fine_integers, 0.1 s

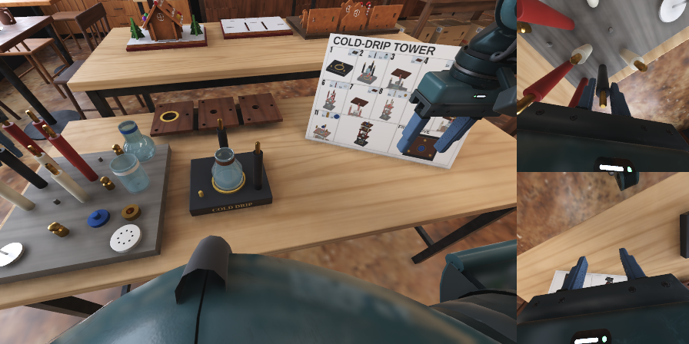R 328 -359 923, -1 0 -100, 20 98 -1, 58. L 525 462 856, 0 1 -100, -65 76 1, 26. Base. Head -11 49. Camera 106 -15 1175, 64 -12 -76, -19 -98 0
32768,-35943,92269,-3081,-31173,76,5833,52530,46202,85559,-10955,29443,102,2626,0,0,0,-1904,8583

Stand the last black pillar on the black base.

32770,-35952,92272,-3083,-31174,74,5833,52533,46167,85578,-10947,29419,150,1721,-7,1,0,-1902,8581
